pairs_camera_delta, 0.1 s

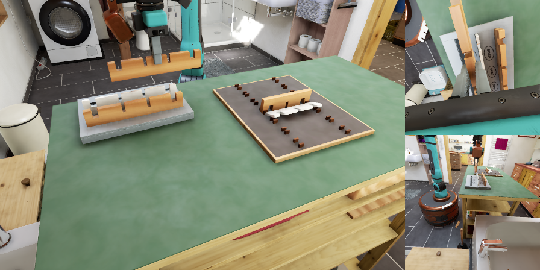R -122 -203 673, 1 79 61, 38 57 -73, 12. Base. Camera 1253, 0 -79 -62

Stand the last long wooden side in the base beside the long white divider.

position x=-69 y=+6 z=+3 rotation rx=+0.1 ry=-0.4 rz=-0.3 grip=-12
